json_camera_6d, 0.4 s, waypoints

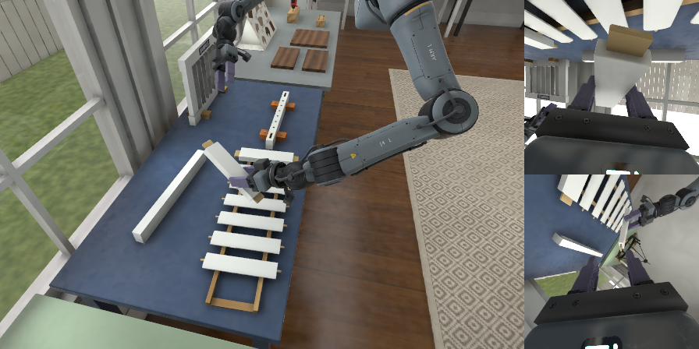R -127 -313 1056, 4 96 -26, 62 -23 -75, 50. L -63 6 905, -76 2 65, -56 48 -68, 53. Base. Camera 767, 0 -73 -68
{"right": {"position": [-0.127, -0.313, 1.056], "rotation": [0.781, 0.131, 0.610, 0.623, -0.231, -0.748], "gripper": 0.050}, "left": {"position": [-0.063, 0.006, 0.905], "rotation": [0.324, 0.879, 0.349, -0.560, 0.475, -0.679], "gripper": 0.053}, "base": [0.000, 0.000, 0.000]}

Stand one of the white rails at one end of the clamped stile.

{"right": {"position": [-0.127, -0.311, 1.055], "rotation": [0.781, 0.131, 0.611, 0.623, -0.231, -0.747], "gripper": 0.050}, "left": {"position": [-0.079, -0.111, 1.000], "rotation": [0.015, 0.920, 0.391, -0.684, 0.295, -0.668], "gripper": 0.044}, "base": [0.000, 0.000, 0.000]}
